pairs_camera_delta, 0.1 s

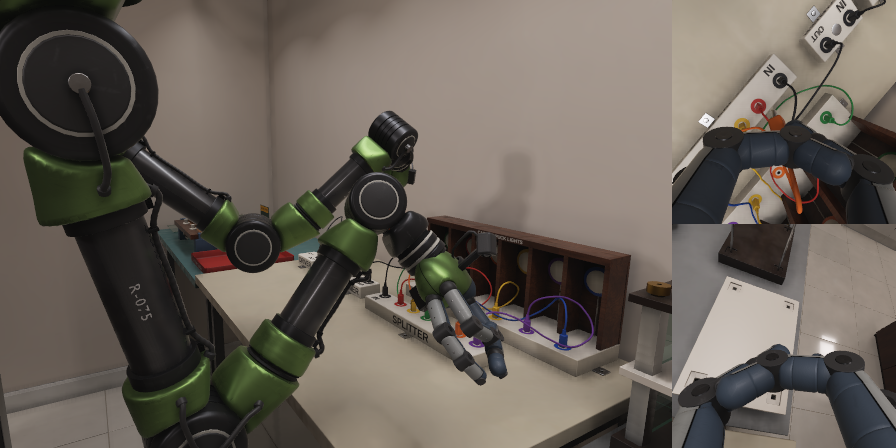R 172 153 483, 33 71 -63, -70 -27 -67, 0, tips 0 -4 143, 12 -22 97, -12 25 147. L 127 -10 1043, -5 87 49, 39 -43 81, 0, tips 0 8 144, 12 21 97, -12 -12 143. Base. Camera 419, 0 -98 -19

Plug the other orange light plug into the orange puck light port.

R: position x=+0 y=+0 z=+0 thumb thumb_x=+0 thumb_y=+0 thumb_z=+0 index index_x=+0 index_y=+0 index_z=+0 middle middle_x=+0 middle_y=+0 middle_z=+0 | L: position x=+68 y=-10 z=-9 rotation rx=-1.8 ry=+2.0 rz=-15.4 thumb thumb_x=+0 thumb_y=-16 thumb_z=-8 index index_x=+0 index_y=+0 index_z=+0 middle middle_x=+0 middle_y=+23 middle_z=-13 | base forward=+0 left=+0 turn_left=+0.0
